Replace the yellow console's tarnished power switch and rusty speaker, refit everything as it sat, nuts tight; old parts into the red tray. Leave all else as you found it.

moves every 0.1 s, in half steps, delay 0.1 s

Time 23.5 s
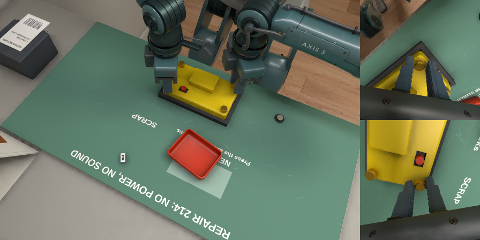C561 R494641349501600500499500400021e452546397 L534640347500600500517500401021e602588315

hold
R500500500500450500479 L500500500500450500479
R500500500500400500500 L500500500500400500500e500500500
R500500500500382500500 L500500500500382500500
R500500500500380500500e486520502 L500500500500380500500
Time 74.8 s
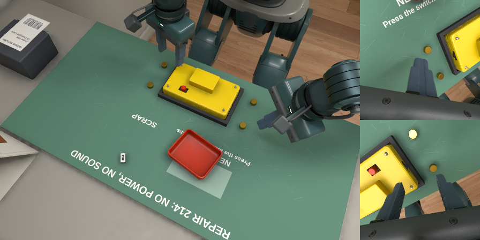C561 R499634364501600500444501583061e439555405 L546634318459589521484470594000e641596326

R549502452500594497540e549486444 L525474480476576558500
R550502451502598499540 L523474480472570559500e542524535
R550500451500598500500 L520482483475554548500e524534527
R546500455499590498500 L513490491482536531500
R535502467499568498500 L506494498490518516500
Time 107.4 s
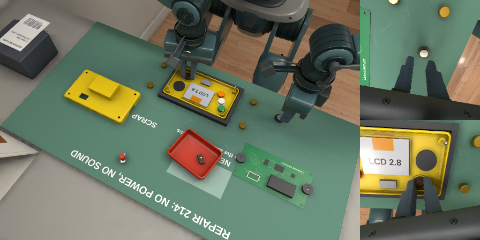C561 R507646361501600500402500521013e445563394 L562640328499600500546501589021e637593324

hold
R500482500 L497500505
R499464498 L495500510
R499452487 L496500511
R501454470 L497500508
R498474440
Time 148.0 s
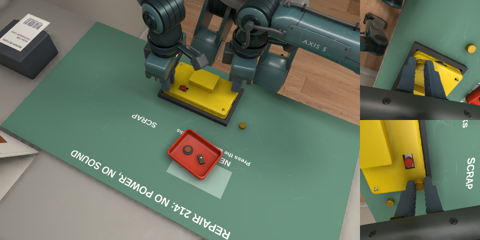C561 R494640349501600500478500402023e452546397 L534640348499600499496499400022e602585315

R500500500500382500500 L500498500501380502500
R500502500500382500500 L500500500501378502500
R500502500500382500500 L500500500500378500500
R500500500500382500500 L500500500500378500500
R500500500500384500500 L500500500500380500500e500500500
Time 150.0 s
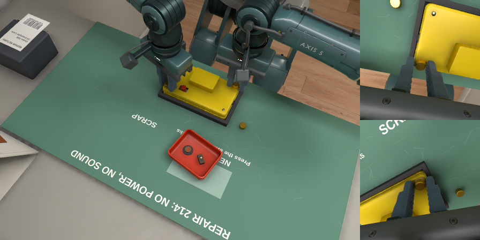C561 R494640349501600501415501552021e441566399 L534639348499600499404499527021e602592315

R500500500500390500500 L500500500500388500500
R500500500500432500500 L500500500500430500500
R500500500500474500500 L500500500500472500500
Re503496497 L500500500
hold
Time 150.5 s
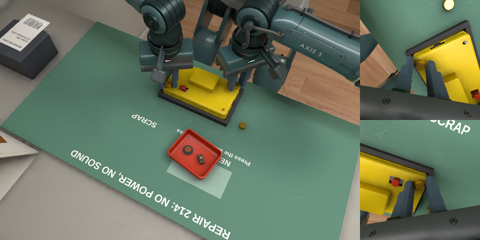C561 R494640349501600500400501491021e440567399 L534639348499600499407499462021e602593316

hold
R500500500500550500479 L500502500500550500479
R500500500500598500500e503488500 L500500500500598500500
R500500500500616500500 L500500500500616500500
R500500500500618500500 L500500500500618500500e499484498
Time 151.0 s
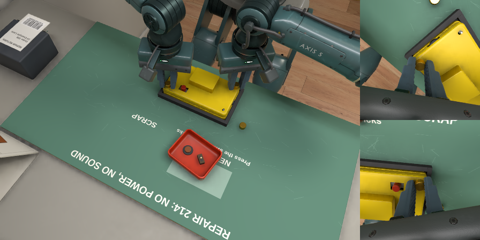C561 R494640349501600500407501536015e441565399 L534640348499600499400499508015e602593315

R500500500500618500500 L500500500500618500500
R500500500500618500500e504486499 L500500500500618500500
R500500500500616500500 L500500500499618498500
R500500500500618500500 L500500500499618498500
R500500500500618500500e507484499 L500500500499618498500
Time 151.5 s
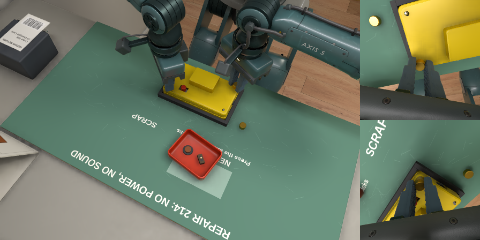C561 R494640349501600500490500599015e442563399 L534640348499600499462500592015e602590315

R502500499500618500500 L500500500500618500500
R502500499500618500500 L500500500500618500500
R500500500500618500500e509482498 L500500500500618500500
R500500500500618500500 L500500500500618500500
R500500500500618500500 L500500500499616498500
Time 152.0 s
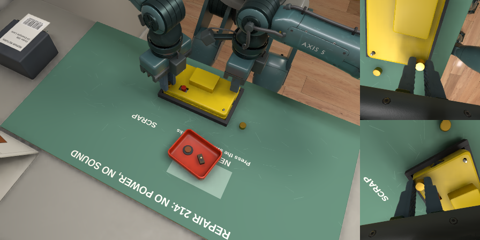C561 R494640349501600500584499554015e444558398 L534640348499600500565501576015e602589315

R500500500500618500500 L500500500499618498500
R500500500500618500500e511478498 L500500500500620500500e499488498
R500500500500616500500 L500500500500618500500
R500500500500616500500 L500500500500616500500
R500500500500618500500e514478498 L500500500500618500500
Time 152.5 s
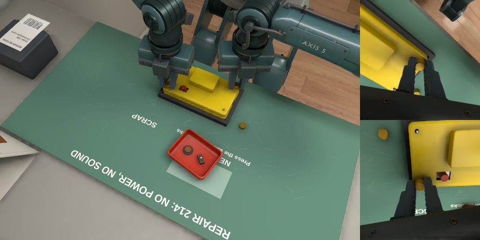C561 R495640349501600500587499450015e446553398 L534640348499600499597501477015e602587315

R500500500500618500500 L500500500499618498500
R500500500500618500500 L500500500499618498500
R500500500500618500500e519474497 L500500500500618500500
R500500500500618500500 L500500500500618500500
R500500500500610500500 L500500500500610500500
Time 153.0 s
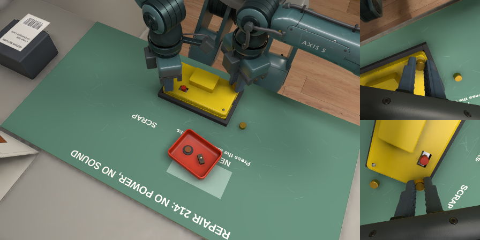C561 R495640349501600500506500400015e450548397 L534640348499600499534500406015e602586315

R500500500500570500500 L500500500500570500500
hold
hold
R500500500500500500500
hold
R500500500500492500510 L500500500500492500510
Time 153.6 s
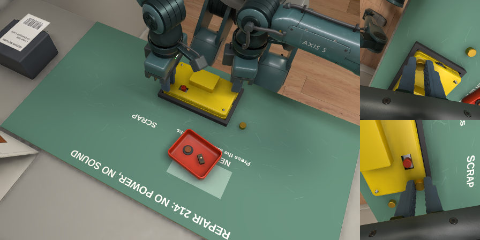C561 R494641349501600500455500411015e453545397 L534640348499600499483499402015e602586315

R500500500500450500506 L500500500500452500507e502494499
R500500500500408500500 L500500500500408500500
R498500501500388500500e481522503 L500498500500386500500
R500500500500382500500 L500500500500384500500
R500500500500380500500 L500500500500382500500
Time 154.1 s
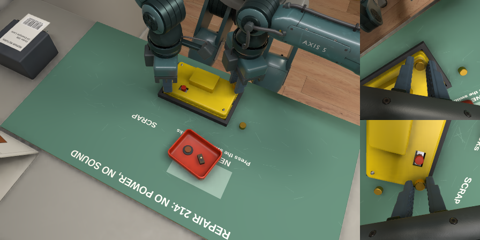C561 R494640349501600500521500402021e449550398 L534639348499600499548500412022e602586315

R500502500500382500500 L500500500500382500500
R500500500500382500500 L500500500500382500500
R500500500500384500500e490516501 L500500500500384500500e500500500
R500500500500384500500 L500500500500382500500
R500500500500382500500 L500500500500382500500
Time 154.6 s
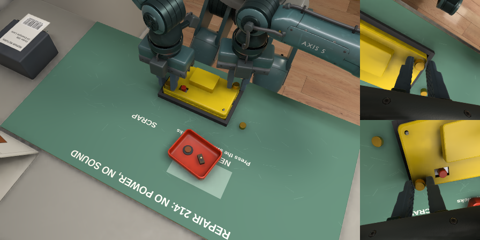C561 R494640349501600500597499474021e445555398 L534639348499600499600501503022e602587315

R500500500500382500500 L500500500500382500500
R500500500500382500500e491516502 L499500498498382501500
R500500500500380500500 L500500500498382501500
R500500500500382500500 L501500502501382502500e503500500
R500502500500382500500 L500500500501382502500
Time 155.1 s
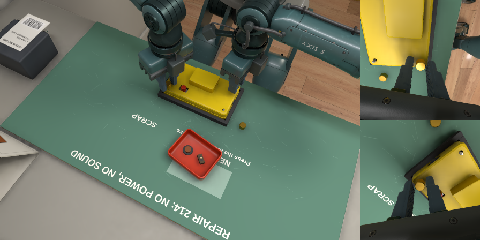C561 R495640349501600500566499575021e443560398 L534639348499600499543501590022e602589315

R500500500500382500500e496510501 L500500500500382500500
R500500500500382500500 L500500500500382500500
R500500500500380500500 L498500501501382502500
R500500500500382500500 L500500500501382502500
R500500500500382500500e497510500 L500500500500382500500e497502500
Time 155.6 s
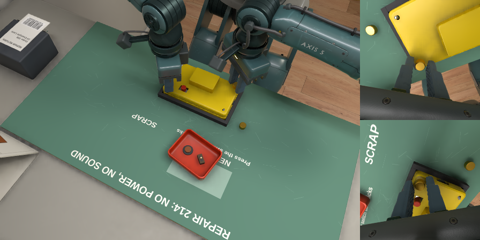C561 R494640349501600500463500593021e441564399 L534639348499600499440500580022e602591315

R500500500500382500500 L500500500500382500500
R498500501500380500500 L500500500500382500500
R500500500501380502500 L500500500501382502500
R500500500500390500500e502502499 L500500500501390502500
R500500500500430500500 L500500500500430500500
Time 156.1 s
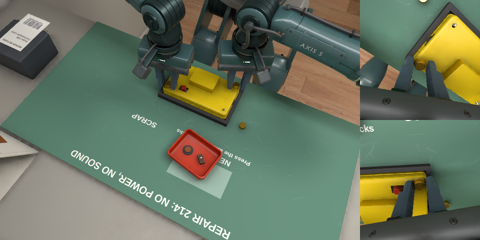C561 R495640349501600500400501510021e440567399 L534639348499600499401499483022e602593315

R500500500500476500500 L500500500500476500500
L500500500500496500500
L500500500
hold
R499500498500508500479 L500500500500508500479
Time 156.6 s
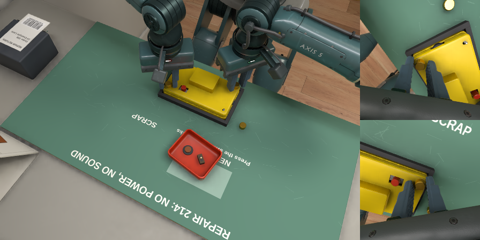C561 R495640349501600500401501490021e440566399 L534639348499600500407499463022e602594315

R499500498500548500500 L500500500500550500500e502490499
R500500500500592500500 L500500500500594500500
R500500500500614500500 L500500500500614500500
R500500500500620500500 L500500500500618500500
R500500500500618500500e504488499 L500500500500618500500
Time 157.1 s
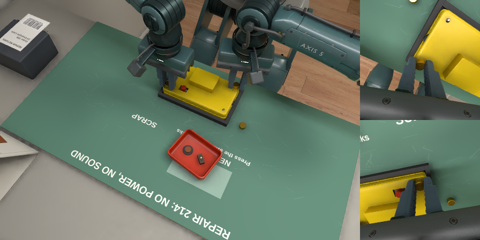C561 R494640349501600500423501563014e441565399 L534639348499600500408499540015e602592315

R500500500500618500500 L500500500499618498500
R500500500500618500500 L500500500499618498500
R500500500500618500500e507484499 L500500500500620500500e500488500
R500500500500618500500 L500500500500618500500
R500500500500620500500 L500500500500618500500
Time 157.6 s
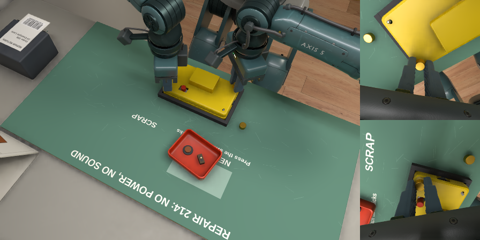C561 R494641349501600500521500598014e442562399 L534639348499600500495500600015e602590315

R500500500500618500500 L500500500500618500500
R500500500500618500500e507482499 L500500500499618498500
R500500500500618500500 L500500500499618498500
R500500500500618500500 L500500500500618500500
R500500500500618500500e509480498 L500500500500618500500e502488496
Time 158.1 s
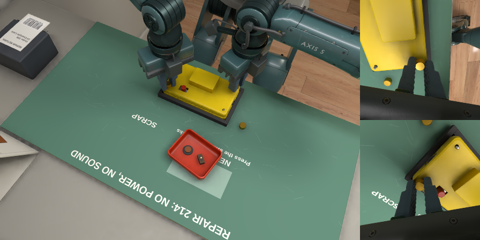C561 R494641349501600500597499525014e444558398 L534639348499600499586501550015e602589315

R500500500500618500500 L500500500500618500500
R500500500500618500500 L500500500500618500500
R500500500500618500500e513478499 L500500500500618500500
R500500500500618500500 L500500500500620500500
R500500500500618500500 L500500500499618498500
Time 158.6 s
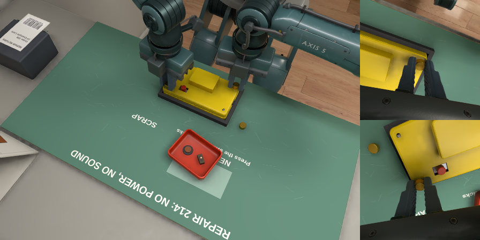C561 R494641349501600500567500425014e447552398 L534639348499600500584501446015e602587315

R500500500500618500500 L500500500499618498500
R500500500500618500500e519472497 L500500500500620500500e500490500
R500500500500618500500 L500500500500618500500
R500498500500610500500 L500500500500610500500
R500498500500570500500 L500500500500570500500
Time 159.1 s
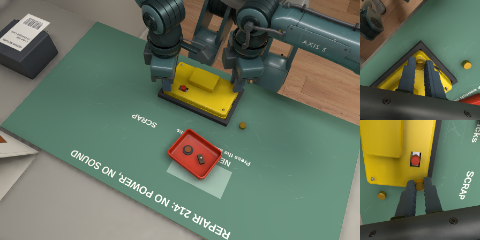C561 R494641349501600500466501406014e452546397 L534640348499600499492499400015e602586315

R500498500500526500500
L500500500500504500500
R500498500500500500500
hold
R500500500500492500510 L500500500500492500510
R500500500500452500507 L500500500500450500506
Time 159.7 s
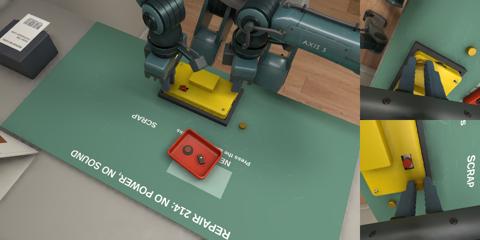C561 R494641349501600500456501410014e452545397 L534640348499600500481499402015e602586315

R500500500500408500500 L500500500500406500500
R500500500500386500500 L500500500500386500500e500502500
R500500500500382500500 L500500500500384500500
R500500500500380500500 L500500500500382500500
R500502500500382500500 L500500500500382500500e502498499
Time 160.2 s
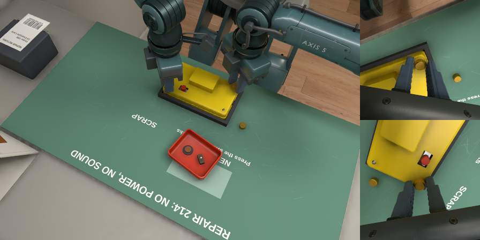C561 R494640349501600500542500409021e447552398 L534640348499600499565500424021e602587315

R500500500500382500500 L500500500500380500500
R500500500500382500500e491516502 L500500500500382500500
R500500500500382500500 L500500500500382500500
R500500500500382500500 L500500500500382500500
R500500500500380500500 L500500500500380500500
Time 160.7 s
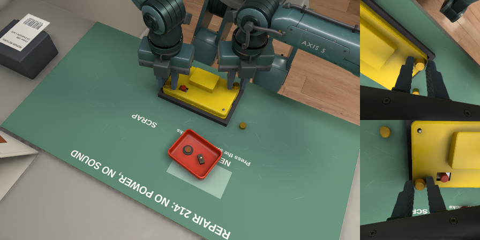C561 R494641349501600500600499497021e444557398 L534640348499600499597501523021e602588315

R500500500500382500500 L500500500500382500500
R500500500500384500500e494512500 L500500500500382500500e500502500
R500500500500382500500 L500500500500382500500
R500500500500382500500 L500500500500382500500
R500502500500382500500 L500500500501382502500
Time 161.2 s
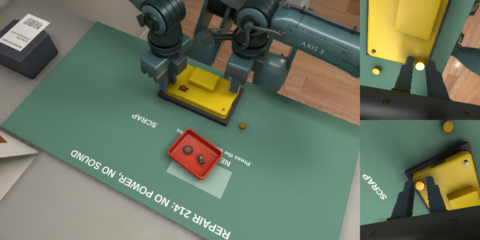C561 R494640349501600500548500587021e442561398 L534639348500600499523501597021e602589315

R500502500500380500500e497512500 L500500500501380502500
R500500500500382500500 L500500500500382500500e500502500
R500500500500382500500 L500500500500382500500
R500500500500382500500 L500500500500382500500
R500500500500382500500 L500500500500382500500
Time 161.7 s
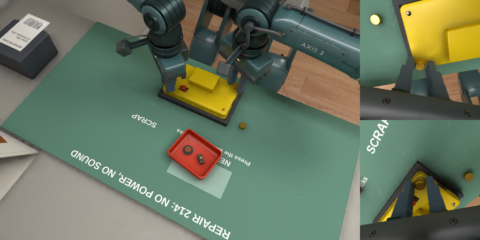C561 R494641349501600500443501583021e441565399 L534639348499600500423500564021e602591315

R500500500501382502500e498508501 L500500500500382500500e501504502
R500500500500382500500 L500500500500382500500
R500498500500390500500 L500500500500390500500
R498500501500430500500 L500500500500430500500
R500500500500474500500 L500500500500474500500
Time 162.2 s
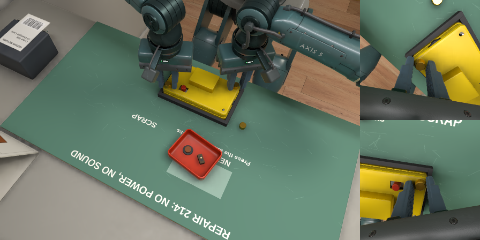C561 R494640349501600500400501494021e440568399 L534639348499600500405499468021e602593315

hold
hold
R500500500500550500479e503488500 L500500500500550500479
R500500500500598500500 L500500500500598500500
R500500500500616500500 L500500500500616500500e503488497
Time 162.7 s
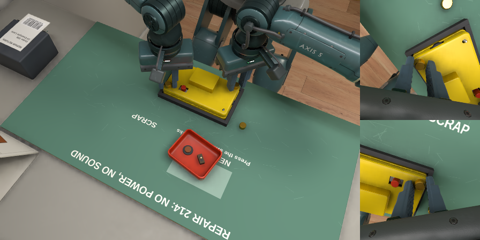C561 R494640349501600500400501503018e440567399 L534639348499600500403499476017e602593315

R500500500500618500500 L500500500500618500500
R500500500500618500500e504488499 L500500500500618500500
R500500500500618500500 L500500500500618500500
R500500500500620500500 L500500500500620500500
R500500500500618500500e506484498 L500500500500618500500
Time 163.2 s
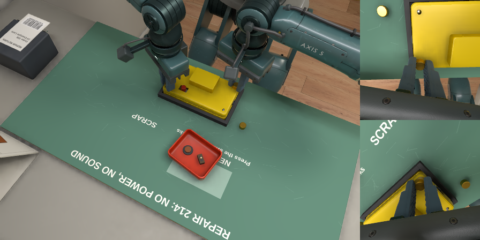C561 R494641349501600500467500594015e441564399 L534640348499600500443500582014e602591315

R500500500500618500500 L500500500500618500500
R502500499500618500500 L500500500500620500500
R502500499500620500500e507486499 L500500500500620500500e498488501
R500500500500618500500 L500500500500618500500
R500500500500618500500 L500500500500618500500
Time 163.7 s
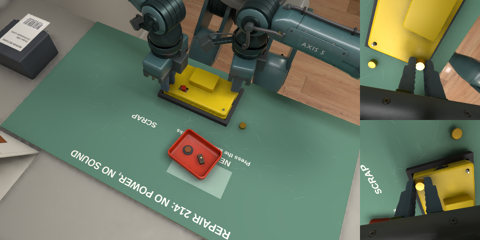C561 R494641349501600500569499572015e443560398 L534640348499600500547501588014e602588315

R500500500500618500500e507482499 L500500500499618498500
R500500500500618500500 L500500500500618500500
R500500500500618500500 L500500500500618500500
R500500500500618500500e511480498 L500500500500618500500
R500500500500618500500 L500500500500618500500
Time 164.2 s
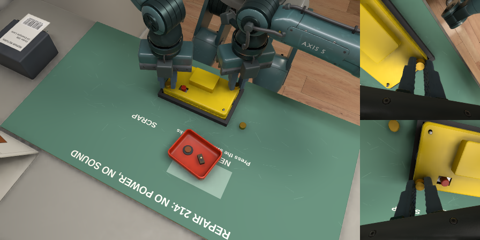C561 R494641349501600501596499471015e445555398 L534640348499600500600501498014e602588315

R500500500500618500500 L500500500500618500500e502492499
R500500500500618500500 L500500500500618500500
R500500500500618500500e517472498 L500500500500618500500
R500500500500618500500 L500500500500618500500
R500500500500618500500 L500500500500618500500
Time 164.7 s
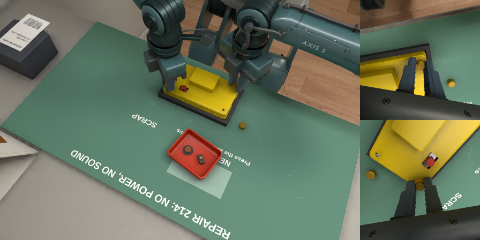C561 R494641349501600500518500402015e449549397 L534640348499600500544500410014e602586315

R500500500500612500500 L500500500500612500500
R500500500500570500500 L500500500500570500500e500494500
hold
L500500500500504500500
R500500500500500500500
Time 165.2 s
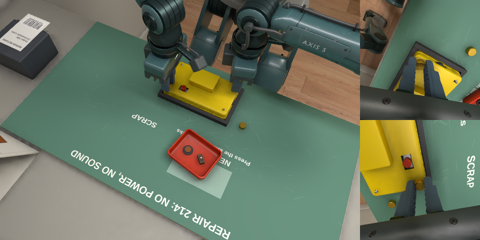C561 R494641349501600500455501411015e451546397 L534640348499600500481500402014e602585315

hold
R500500500500492500510 L500500500500492500510
R500500500500452500506 L500500500500450500507
R500500500500406500500 L500500500500406500500
R500500500500386500500 L500500500500386500500
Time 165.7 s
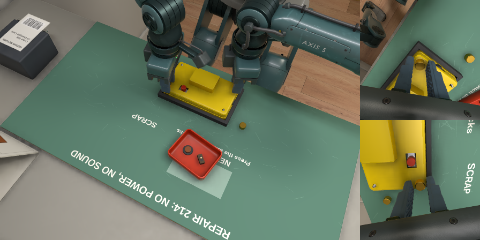C561 R494641349501600500489500401021e450548397 L534640348499600500516500401021e602586315

R500500500500382500500 L500500500500382500500e500500500
R500500500500382500500 L500500500500382500500
R500500500498382501500 L500500500500382500500
R500500500500382500500e491516502 L500500500500382500500
R500500500500380500500 L500500500500382500500e500502500
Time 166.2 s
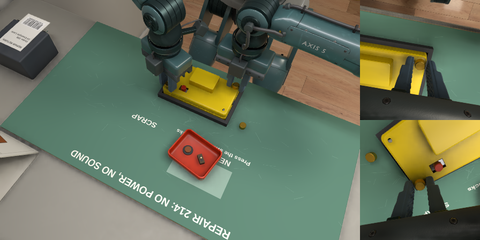C561 R495641349501600500584499445021e446554398 L534640348499600500595501470021e602587315

R500500500500382500500 L500500500500382500500
R500500500500382500500 L500500500500380500500
R500502500500382500500 L500502500500382500500
R500500500500382500500 L500500500500384500500e502500499
R500500500500380500500 L500500500500382500500
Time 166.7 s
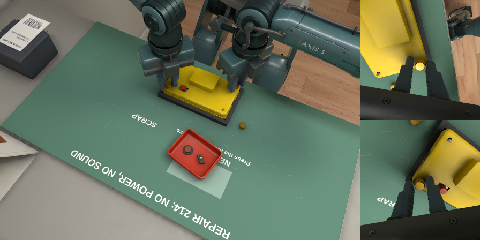C561 R494641349501600500587499550021e443559398 L534640348499600500571501571021e602589315

R500500500500380500500e494512502 L500500500500380500500
R500500500500382500500 L500500500500382500500
R500500500500382500500 L500500500500382500500
R500500500500382500500e494510502 L500500500500382500500
R500500500500384500500 L500500500500382500500
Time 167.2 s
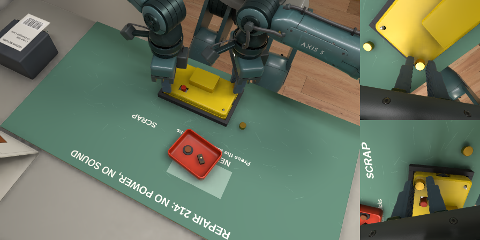C561 R494641349501600500495500600021e442563399 L534640348499600499469501595021e602590315

R500500500500380500500 L500500500501380502500
R500502500500382500500 L500500500501382502500e501504502
R500500500500382500500 L500500500500382500500
R500500500501382502500 L500500500500382500500
R499500498500382500500e498504501 L500502500500382500500
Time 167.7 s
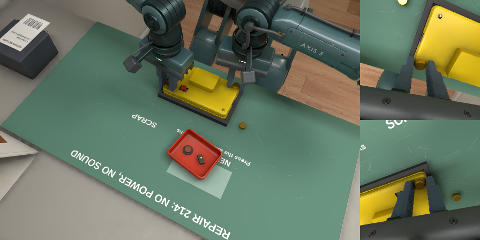C561 R495641349501600500408501540021e440567399 L534640348499600499401499515021e602592315

R500500500500380500500 L500500500500380500500
R498500501500380500500 L500500500500380500500e500502500
R500500500501390502500 L500500500500390500500
R500500500500430500500 L500500500500430500500
R502500499500474500500 L500500500
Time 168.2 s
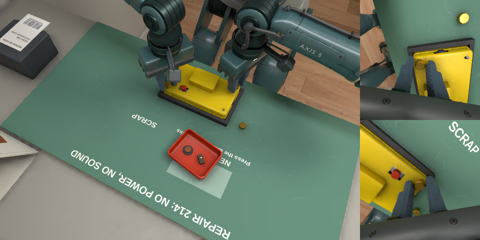C561 R494641349501600500415501448021e440569399 L534640348500600500431500428021e602594316

R500500500
hold
R500500500500508500479 L500500500498508501479
R500500500500550500500 L500500500500550500500
R500500500500596500500e501488502 L500500500500594500500
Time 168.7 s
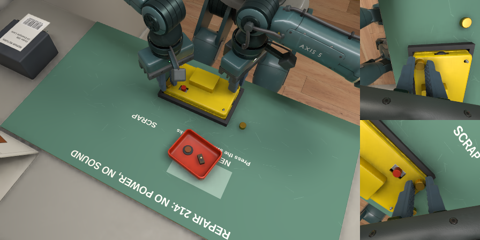C561 R494641349501600500412501453016e440569399 L534640348499600499427499431016e602594316

R500500500500616500500 L500500500500616500500
R500500500500620500500 L500500500500622500500
R500500500500620500500 L500500500500622500500
R500500500500620500500e504486499 L500500500500620500500e502486499
R500500500500622500500 L500500500499620498500
